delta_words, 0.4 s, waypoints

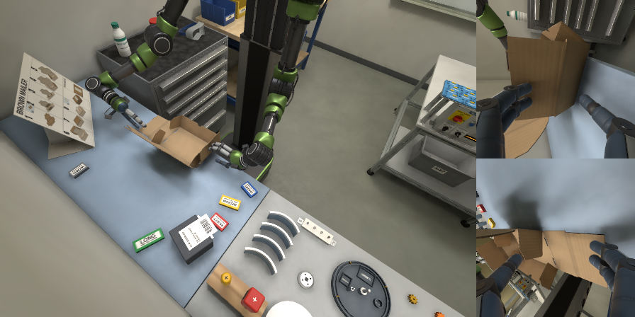R -411 785 719, 61 75 -25, -52 62 59, 101, tips 0 -60 146, 12 58 147, -12 58 147. L -46 778 556, -84 31 44, 27 95 -14, 70, tips 0 44 146, 12 -43 146, -12 -42 147. Base. Camera 1711, 5 82 57, 100 -7 0

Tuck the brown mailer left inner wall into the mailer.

R right 48 away 8 tipaway 15 cw 26 tipright 20 open 1t500499500i500499500m500500500 L right 0 open 1t500500500i500500500m500500500 B500500500
